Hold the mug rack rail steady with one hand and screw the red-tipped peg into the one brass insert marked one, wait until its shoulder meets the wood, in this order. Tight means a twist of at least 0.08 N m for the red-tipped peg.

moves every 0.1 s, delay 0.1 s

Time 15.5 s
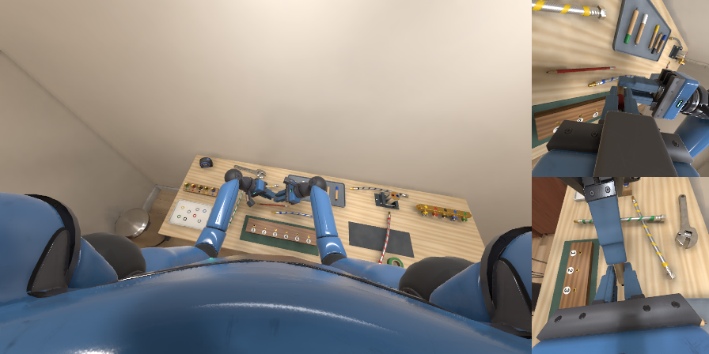C560 R510707339429571505506499600031e554654257 L507702339571570496570429496013e449654263

hold
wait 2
R502498499500500500540 L499499498
R506495498499500500540 L498499496
R511494494499500499540 L496500493500499502500
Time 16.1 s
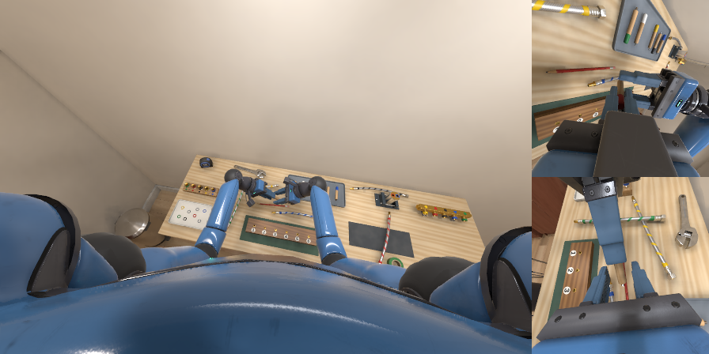C560 R511707338429571505506500600040e554654256 L507702338571570496570429496013e449654262

R514494490499500498540 L493500490498497505500
R517496484499500494540 L491500487496495509500
R520499477498501488537 L489501484495493512500
R522501473497502484500 L486502482494492514500
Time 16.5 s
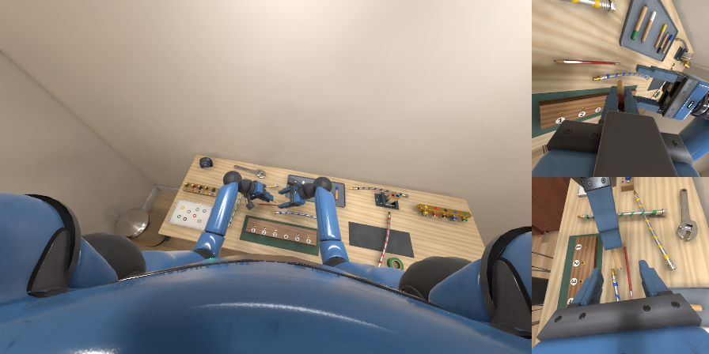C560 R518705333434575504507501600078e554655249 L504702333564577497577436503013e448655256

R523503470497502482500 L485501482495491514500
R523505469497503482500 L486501481495491514500
R522506469497503481500 L486502481495490514500
R522507469498502481500 L485503482496490514500
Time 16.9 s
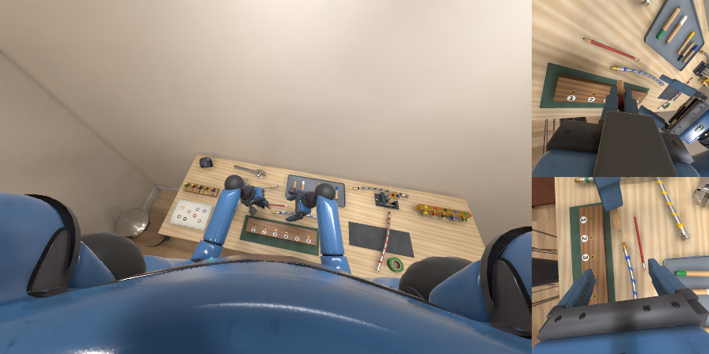C560 R528706320457590503512503599094e554655237 L497703325546589498587455519013e446655250

R522509469498502482500 L485503482496490515500
R521511469498503482500 L486503482497490515500
R520513471498503482500 L486504482498489514500
R517513477498502485500 L485505482498489514500
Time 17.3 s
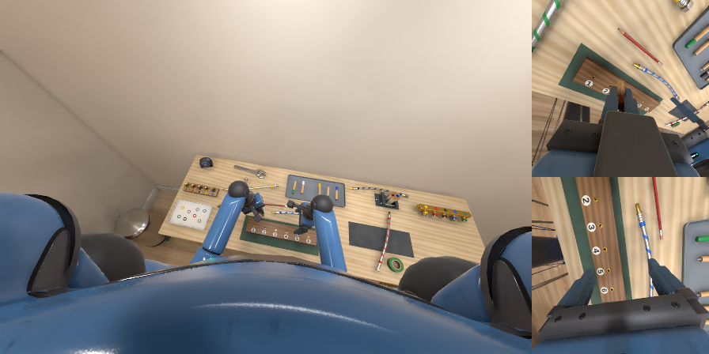C560 R538711306484599501516501599094e556653225 L491704317526597499591476535013e444655244

R512511484499501489500 L485507483499489514500
R508512488499501492500 L488508486500490512500
R506515490 L491509489500492510500
R505517492500500498500 L493508493500495508500
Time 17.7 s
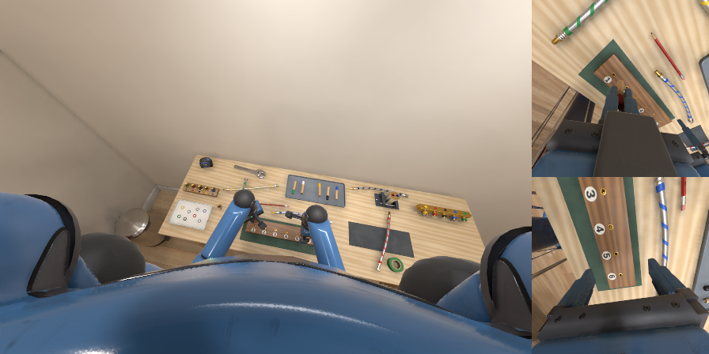C560 R543716300499600500518500598094e558652221 L485707310507600500586494550013e441654241

R503516494 L496507496500497505500
R501513497 L498506498500498502500
R501509498 L499506499
R500505500 L500505499
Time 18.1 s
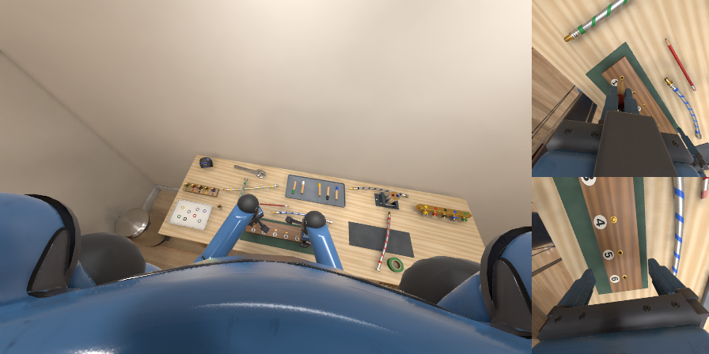C560 R544723297500600500518500598094e558652220 L483710309500600501584500554013e441654241

R500502500
L500500500
hold
hold
R501507501500501500500
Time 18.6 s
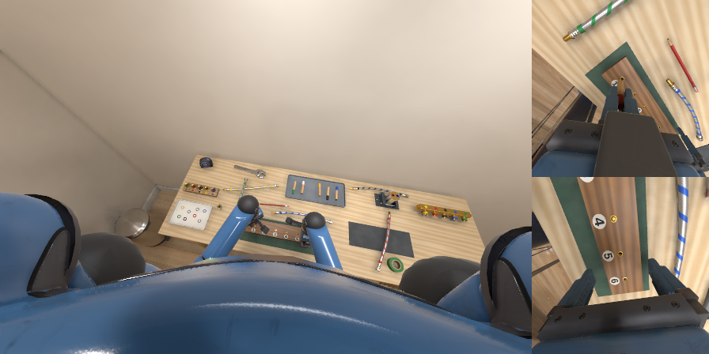C560 R544724297500600500518500598094e558652220 L483711308500600501584500554013e441654241

R502515502500501501486
R502516502
R501512501
R500506499
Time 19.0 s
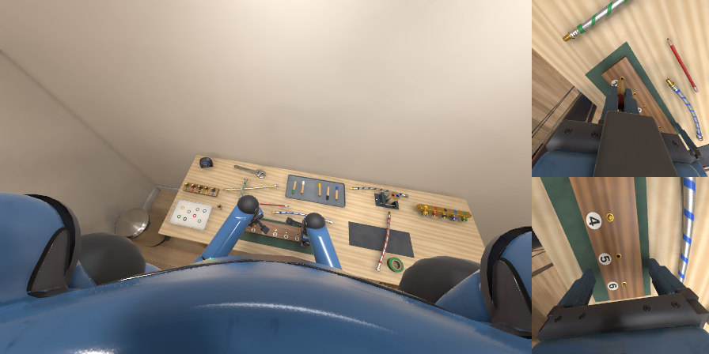C560 R545729298499600500519500598094e557652221 L483711309500600501584500554013e441654241

hold
hold
R500500500500500500478
hold
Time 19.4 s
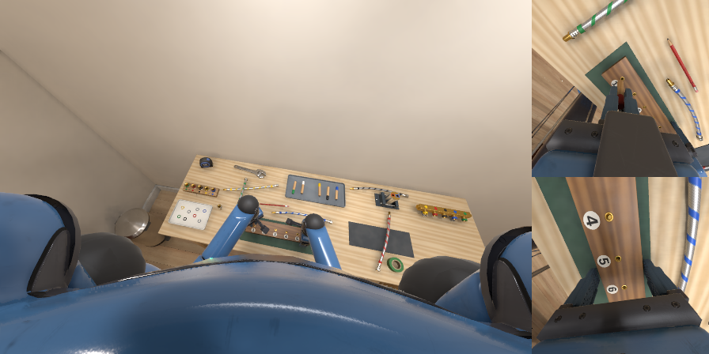C560 R545730297499600500519500598073e557652221 L483711308500600501584500554013e441654241

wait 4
R500501500
R500502500
hold
R500503500
hold
hold
L501502501
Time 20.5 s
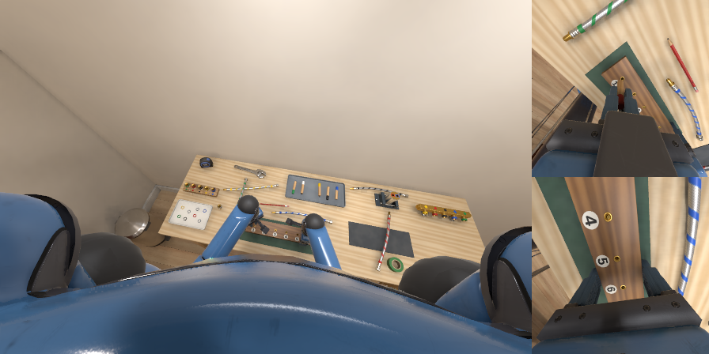C559 R545726302500600500520500598070e557648225 L484707313500600501585499553013e440650245

L502504503499500500500
L502504504
L501503502
L501501501500490500500
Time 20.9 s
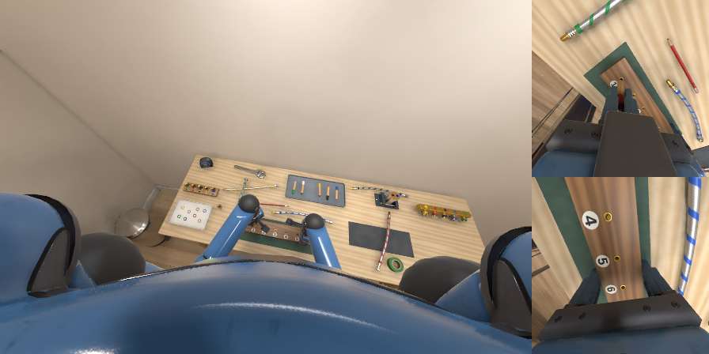C559 R545726302500600500520500598070e557648225 L484709314500600500585500553013e441650247

L500500500500474500500
L500500500500463500500
L500500500500459500500
L500501501500459500500
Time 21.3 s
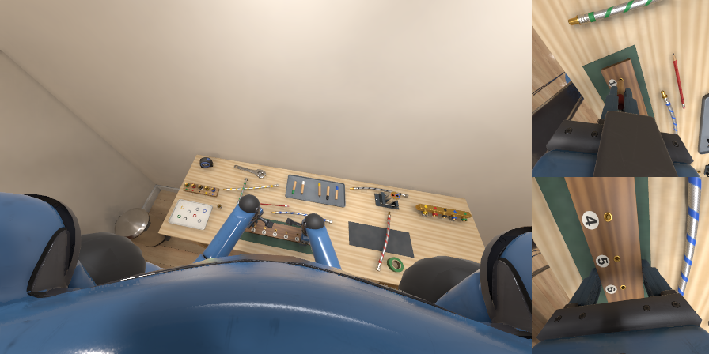C559 R545726302500600500520500598070e557648225 L484709314500600500555500583013e441650246

L500501501500459500500
L500500500500459501500
L501500500500459501500
L501500500500459500500
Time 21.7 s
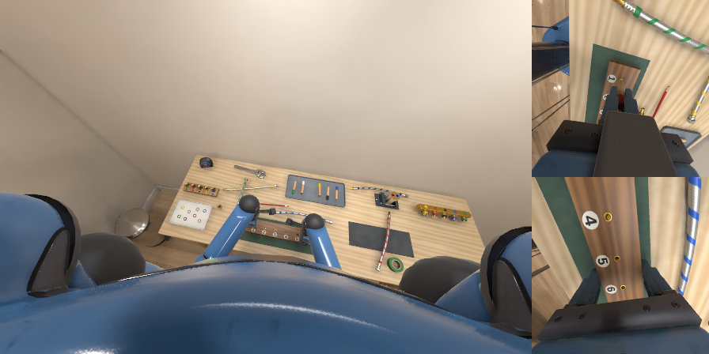C559 R545726302500600500520500598070e557648225 L484709314500600500496500600013e441650247

L500500500500458500500
L500501500500458500500
L500501500500462500500
L500500500500477500500
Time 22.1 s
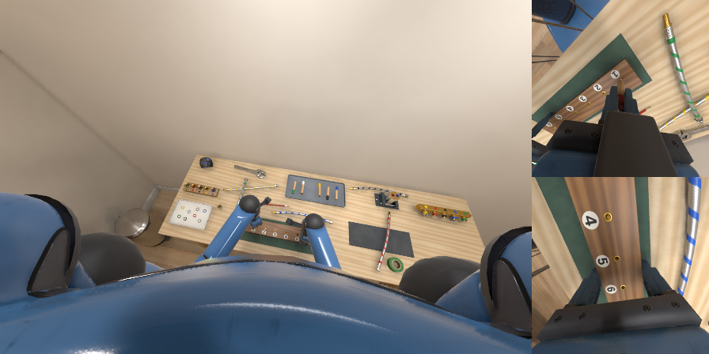C559 R545726302500600500520500598070e557648225 L484709313500600500438500578013e441650247

L500500501500492500500
hold
hold
hold
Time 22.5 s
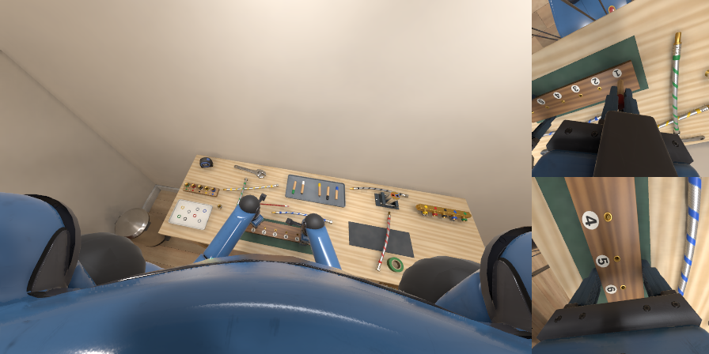C559 R545726302500600500520500598070e557648225 L484710314500600500428500569013e441650247

L500500500
hold
L500501500
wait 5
L500501501
hold
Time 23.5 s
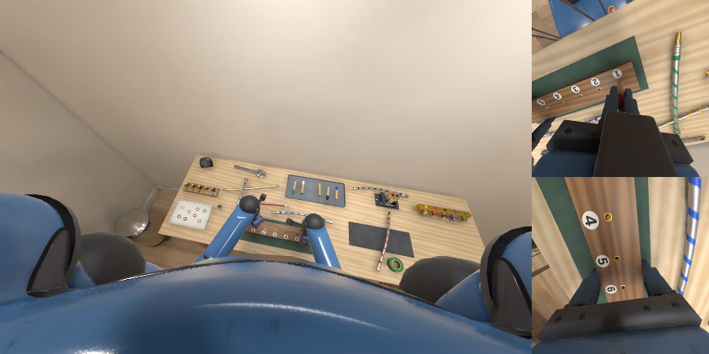C559 R545726302500600500520500598070e557648225 L484710313500600500428500569013e441650247

hold
hold
L501500500500509500500
L500500500500526500500
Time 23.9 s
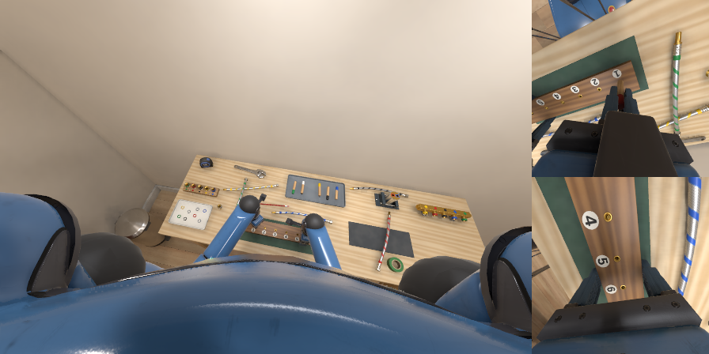C559 R545726302500600500520500598070e557648225 L484710314500600500431500573013e441650247

L500501500500538500500
L500501501500542500500
L500501501500542500500
L500501501500542500500
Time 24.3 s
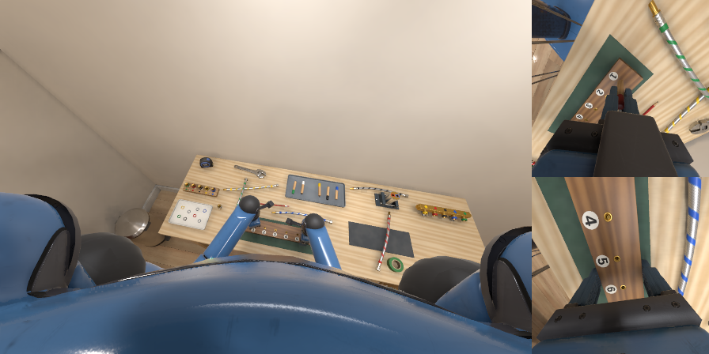C559 R545726302500600500519500598070e557648225 L484710314500600500486500599013e441650247

R500503500500501500500 L500500501500542500500
L500500501500542499500
L500500500500542499500
L500501500500542500500
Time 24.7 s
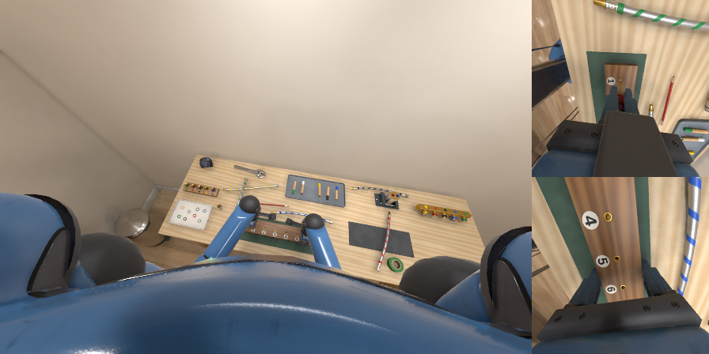C560 R545730298500600500519500598070e557652221 L484715310500600500548500588013e441654242

L500501500499542500500
L500501501499542500500
L500501501499542500500
L500501501499542500500
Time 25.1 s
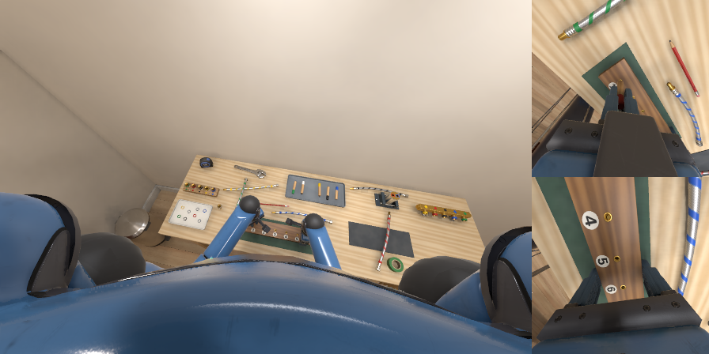C559 R545726302500600500520500598070e557648225 L484710314500600500591500541013e441650247

L500501500499541500500
L501501500499541500500
L501501500499542500500
L501501500499542500500
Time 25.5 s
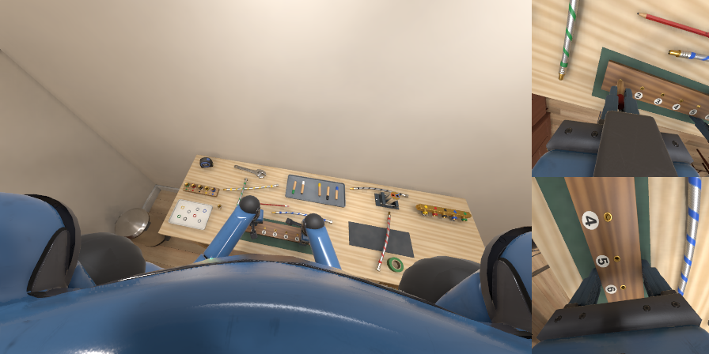C559 R545726302500600500520500598070e557648225 L484710314500600500598500479013e441650247

L501501500499542500500
L501501500499542500500
L501501500499542500500
L501501500500542500500
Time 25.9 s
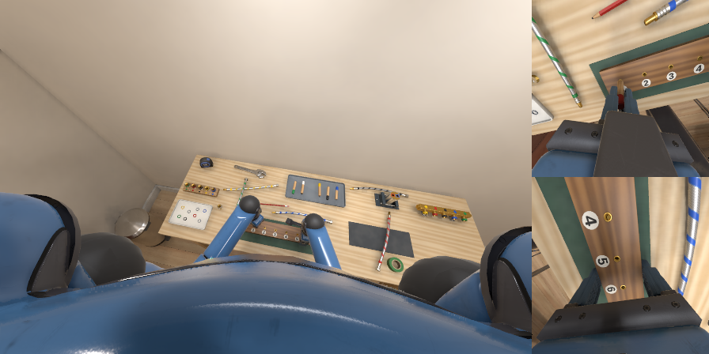C559 R545726302500600500520500598070e557648225 L484710314500600500565500424013e441650247

L501501500500542500500
L501501500499542500500
L501502500499542500500
L502502500500542500500
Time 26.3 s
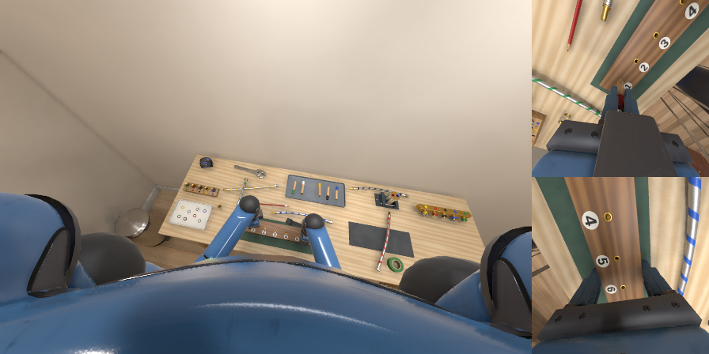C559 R545726302500600500520500598070e557648225 L484710314500600500507500400013e441650247

L502502499500542500500
L501501499499542500500
L501501499499542500500
L501502499500542500500
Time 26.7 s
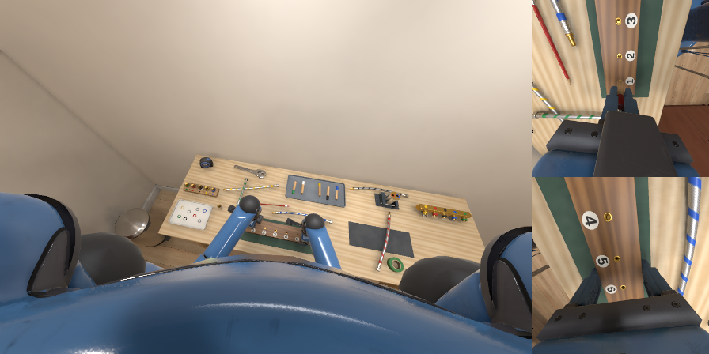C560 R545730298500600500519500598070e558652221 L484715310500600500446500416013e442654242

L501502499500542500500
L501502499499542500500
L501502499499542500500
L501501499500542500500
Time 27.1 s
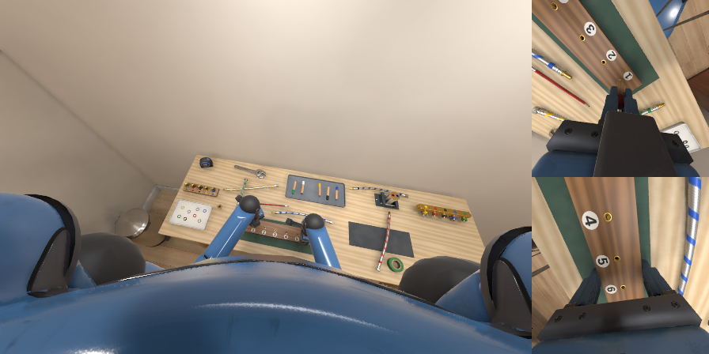C559 R545726302500600500520500598070e557648225 L484711314500600500406500465013e441650247

L501502499500542500500
L501502499499542500500
L500502499499538500500
L500502499500525500500
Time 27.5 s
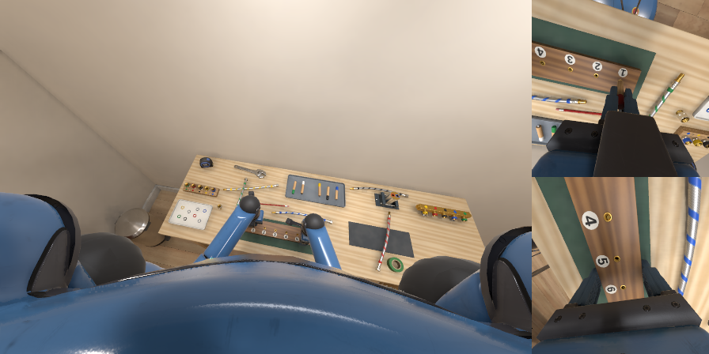C560 R545730298500600500519500598070e558652221 L484715310500600500403500526013e442654242

L500502499500512500500
hold
L500502499499501500500
hold
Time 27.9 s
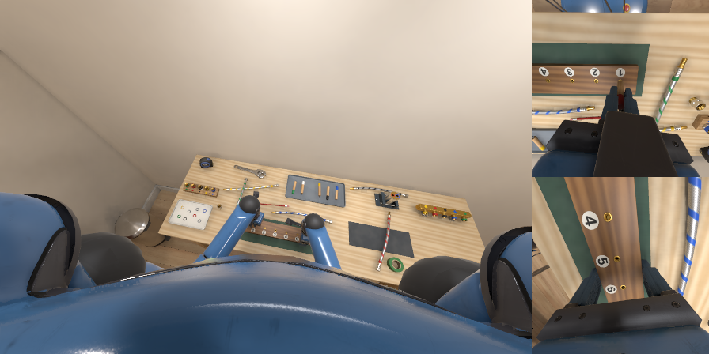C560 R545730298500600500519500598070e558652221 L484715310500600500407500537013e442654242

hold
L500502499500495500500
L500503499500480500500
L501503499499466500500
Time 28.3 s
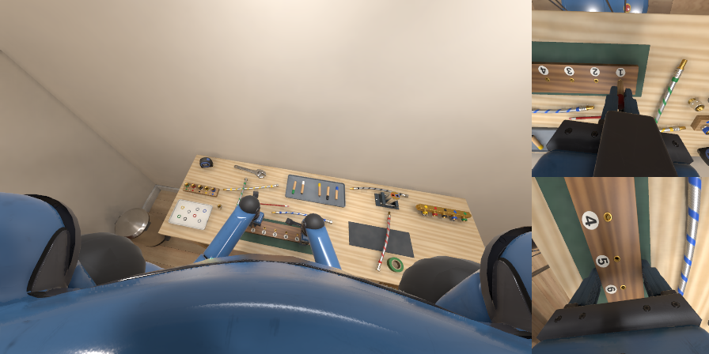C559 R545726302500600500520500598070e557648225 L484711314500600500403500525013e441650247

L501503499499460500500
L501503499500458500500
L501504499500458500500
L501504499499458500500
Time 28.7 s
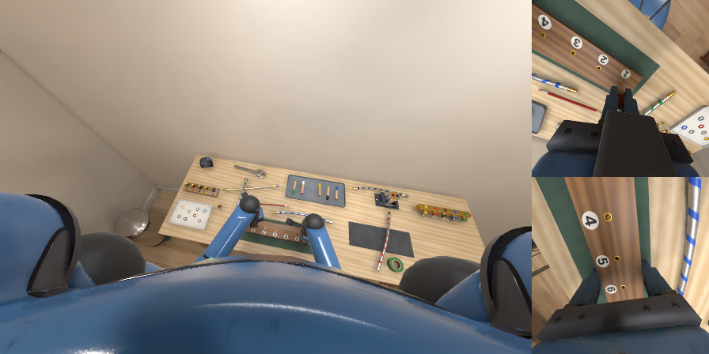C559 R545726302500600500520500598070e557648225 L484711314500600500406500465013e441650247

L501503499500458500500
L501503499500458500500
L501503499499458500500
L501503499500458500500
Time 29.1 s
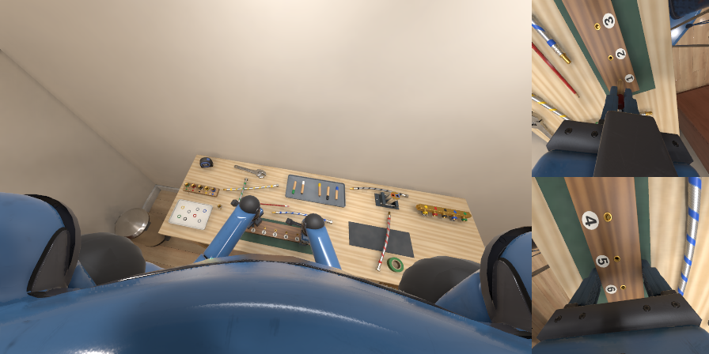C559 R545726302500600500520500598070e557648225 L484711314500600500444500417013e441650247

L501503499500458500500
L501503500499458500500
L501503500499458500500
L501504500500458500500
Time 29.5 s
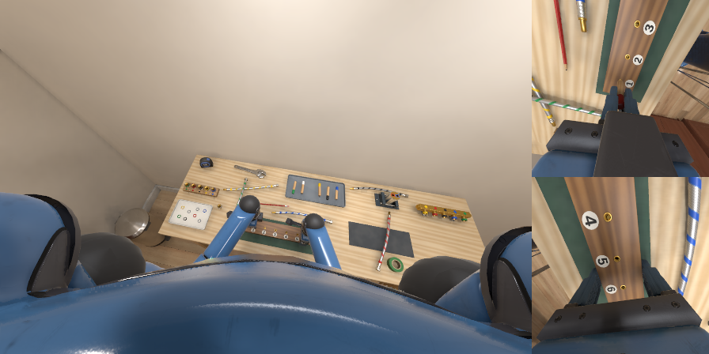C559 R545726302500600500520500598070e557648225 L484710314500600500504500400013e441650247

L501503500500458500500
L501503500500458500500
L501503500500458500500
L501503500500458500500
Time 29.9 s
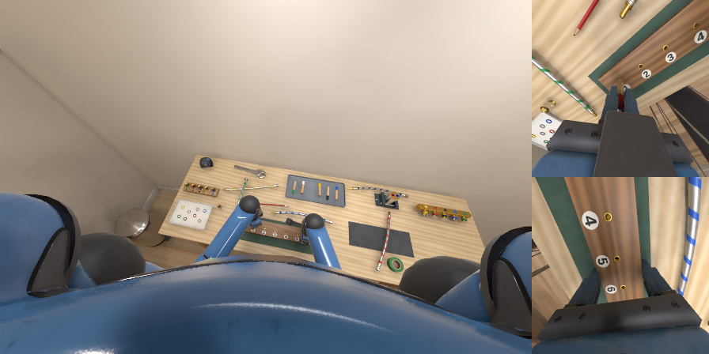C559 R545726302500600500520500598070e557648225 L484710314500600500561500421013e441650247

L501503501500458500500
L501503501500458500500
L501503501500458500500
L501503501500458500500
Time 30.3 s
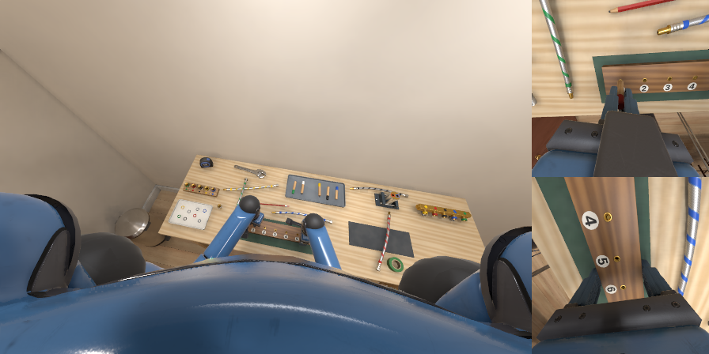C559 R545726302500600500520500598070e557648226 L484710314500600500596500472013e441650247

L501502501500458500500
L500502501500458500500
L500503501500458500500
L500503501500458500500
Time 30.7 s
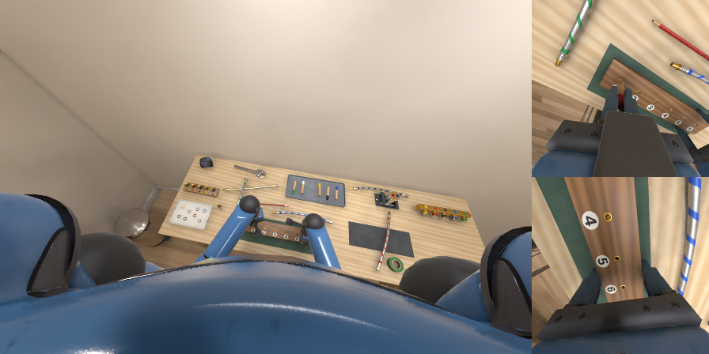C559 R545726302500600500520500598070e557648225 L484710314500600500594500533013e441650247

L500503501500458500500
L500502500500458500500
L500502500500458500500
L500503500500458500500
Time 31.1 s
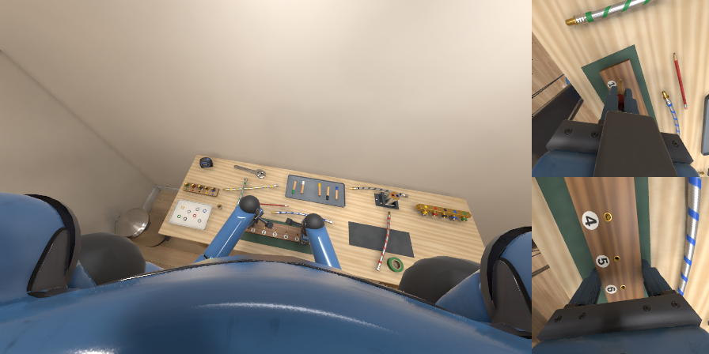C559 R545726302500600500520500598070e557648225 L484710314500600500557500582013e441650247

L500503500500458500500
L500502500500458500500
L500502500499458500500
L500503500499458500500
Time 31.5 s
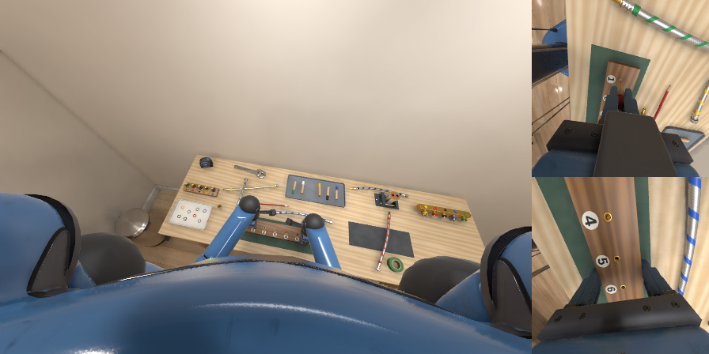C559 R545726302500600500520500598070e557648225 L484710314500600500498500600013e441650247

L500503500500458500500
L500502499500458500500
L500502499500458500500
L500502500499467500500
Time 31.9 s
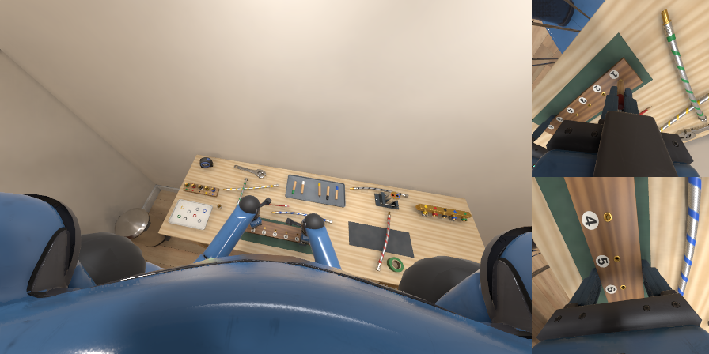C559 R545726302500600500520500598070e557648225 L484710314500600500440500580013e441650247

L500503500499481500500
L500503500500492500500
hold
hold
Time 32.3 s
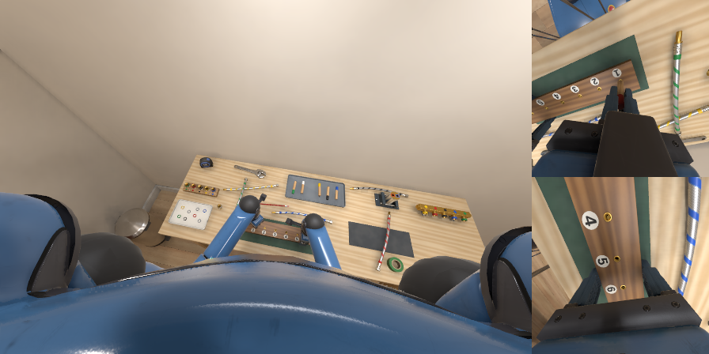C559 R545726302500600500520500598070e557648225 L484710314500600500428500569013e441650247

L500503499499503500500
L500502499499518500500
L500502500500534500500
L500502500500541500500
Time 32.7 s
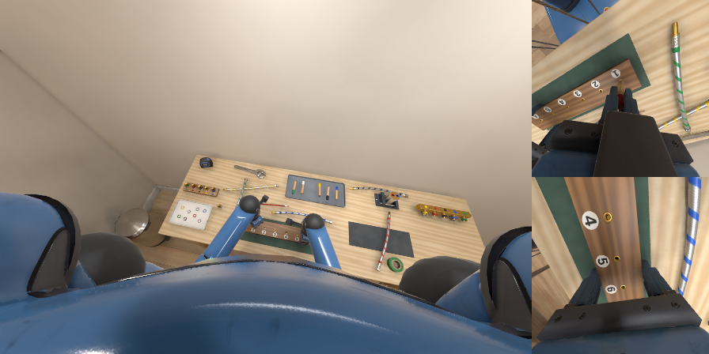C559 R545726302500600500520500598070e557648225 L484710314500600500449500586013e441650247

L499502500499542500500
L500501500499542500500
L500501500500542500500
L500502500500542500500
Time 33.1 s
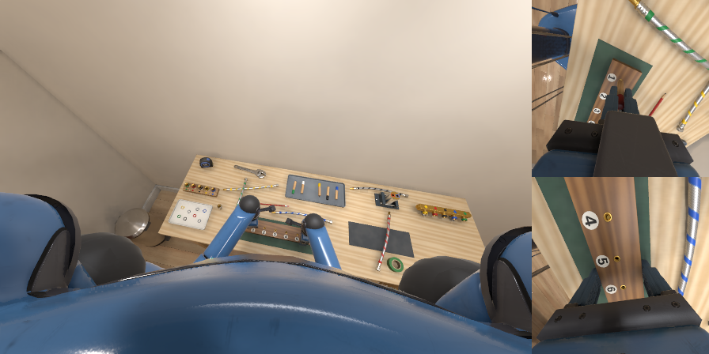C559 R545726302500600500520500598070e557648225 L484710314500600500511500599013e441650247

L500502500500541500500
L500501500500541500500
L500501500499542500500
L500502501499542500500
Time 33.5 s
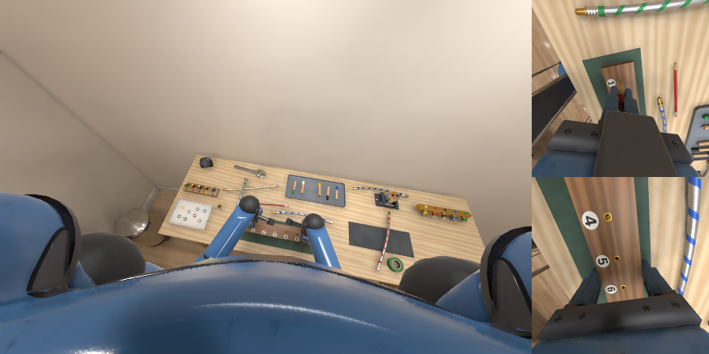C559 R545726302500600500520500598070e557648225 L484710314500600500568500573013e441650247

L500502500500542500500
L500502500500542500500
L500502501499542500500
L500502501500542500500
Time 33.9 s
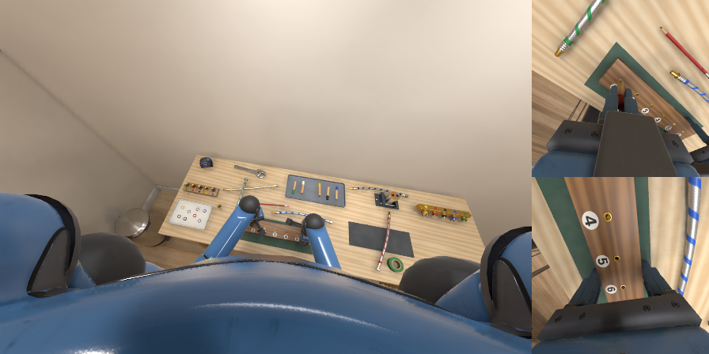C559 R545726302500600500520500598070e557648225 L484710314500600500598500517013e441650247

L501502501500542500500
L501502501500542500500
L501501500500542500500
L501501500500542500500
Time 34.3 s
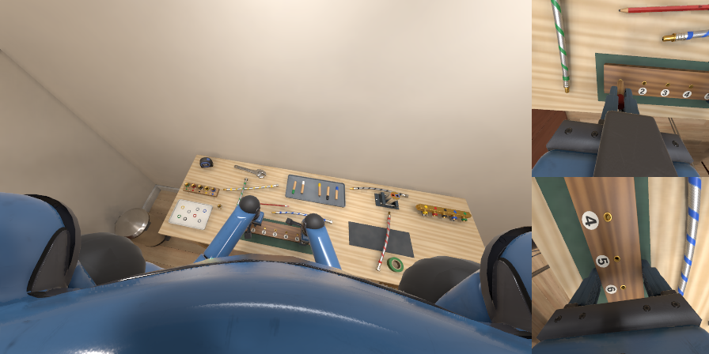C559 R545726302500600500520500598070e557648225 L484710314500600500589500455013e441650247

L501502500499542500500
L501502500499542500500
L501502500500542500500
L501502500500541500500
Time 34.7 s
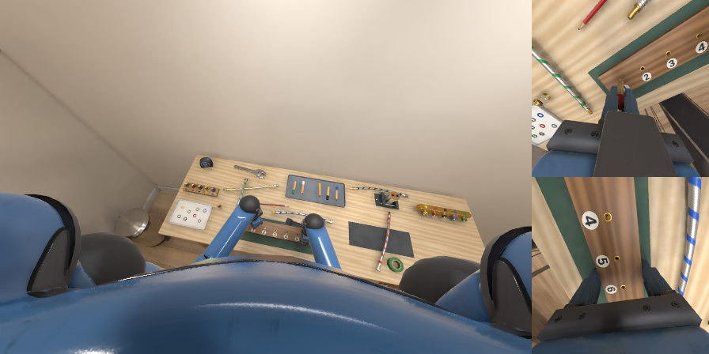C559 R545726302500600500520500598070e557648225 L484710314500600500544500410013e441650247

L501502500499542500500
L501502500499542500500
L501502500500542500500
L501503499500542500500
